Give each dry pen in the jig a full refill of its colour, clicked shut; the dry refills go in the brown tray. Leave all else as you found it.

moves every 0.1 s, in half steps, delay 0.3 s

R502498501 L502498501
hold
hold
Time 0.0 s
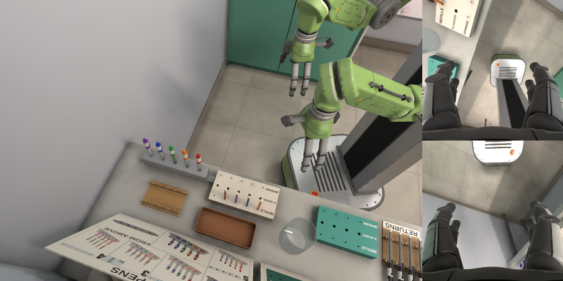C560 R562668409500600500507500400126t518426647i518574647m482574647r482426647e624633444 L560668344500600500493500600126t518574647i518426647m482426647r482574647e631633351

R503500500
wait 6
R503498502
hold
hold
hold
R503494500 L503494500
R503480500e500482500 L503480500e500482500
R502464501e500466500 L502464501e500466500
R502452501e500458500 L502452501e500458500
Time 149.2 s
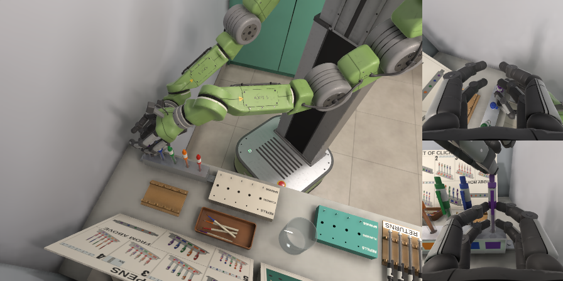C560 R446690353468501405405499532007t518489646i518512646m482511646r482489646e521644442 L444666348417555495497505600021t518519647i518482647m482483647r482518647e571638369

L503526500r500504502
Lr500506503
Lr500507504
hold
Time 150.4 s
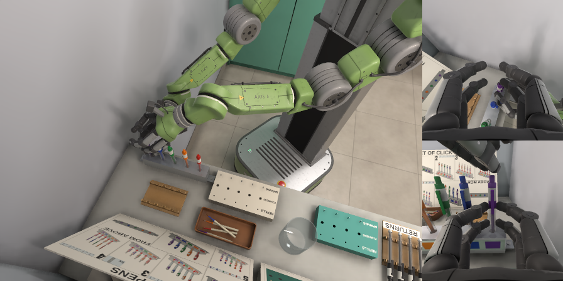C560 R445690353468501405405500532011t518487646i518514647m482513647r482487647e521644442 L444663348417556495497505600021t518519647i518482647m482483647r482524650e571638369

R518490546t500498500i500502500m500504500 L596428509r500496499e560510510
R525482566m500503500r500498500 L572448507
R525470579t500499501 L541472506
R523468575r500499501 L518488503
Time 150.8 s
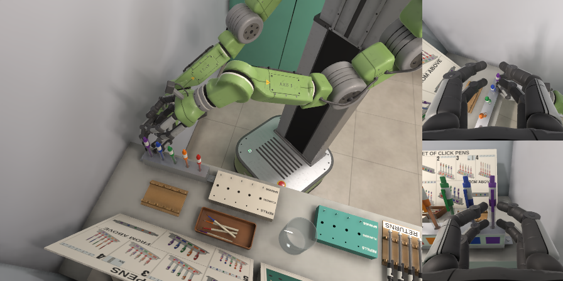C560 R447689357468501405405499532015t518484646i518516646m482515647r482485646e523644444 L461648350417555495497505600021t518519647i518482647m482483647r482520647e582639371

R519470557t500499500i500501500
R512480531
hold
hold
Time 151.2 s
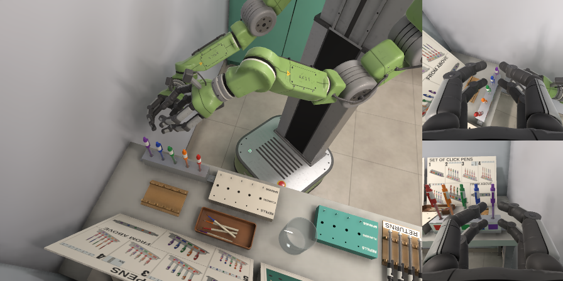C560 R452684373468502405405499532017t518483647i518517646m482517647r482483647e535644452 L469642351417555495497505600021t518519647i518482647m482483647r482518647e588640372

hold
hold
hold
hold
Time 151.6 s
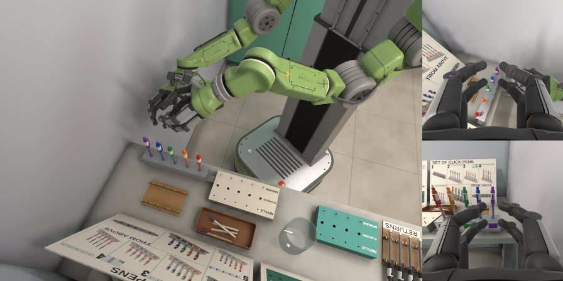C560 R453682376468501405405499532019t518483646i518517646m482517647r482483647e538644454 L468642350417555495497505600021t518519647i518482647m482483647r482518647e588640372

R503498500
hold
hold
L504498501
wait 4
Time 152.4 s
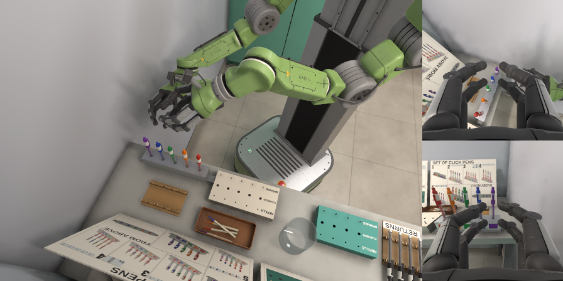C560 R453682375468501405405499532019t518483646i518517646m482517647r482483647e538644454 L469642351417555495497505600021t518519647i518482647m482483647r482518647e588640372

hold
hold
hold
hold
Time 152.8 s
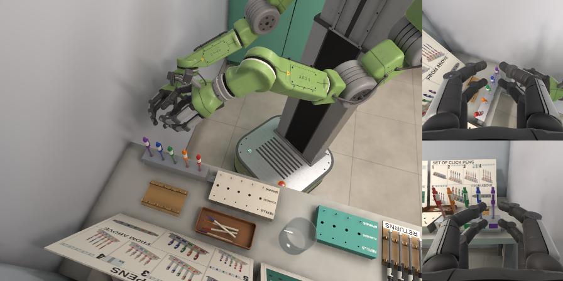C560 R453682375468501405405499532019t518483646i518517646m482517647r482483647e538644454 L469642351417555495497505600021t518519647i518482647m482483647r482518647e589640372

hold
hold
hold
hold
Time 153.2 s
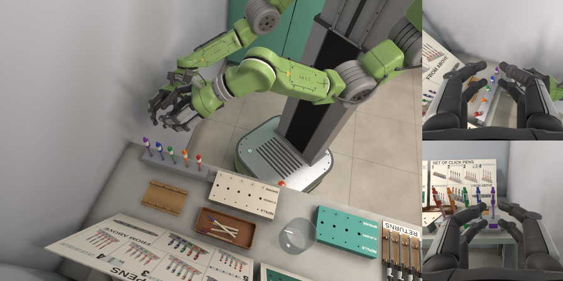C560 R453682375468501405405499532019t518483646i518517646m482517647r482483647e538644454 L469642351417555495497505600021t518519647i518482647m482483647r482518647e589640372

done
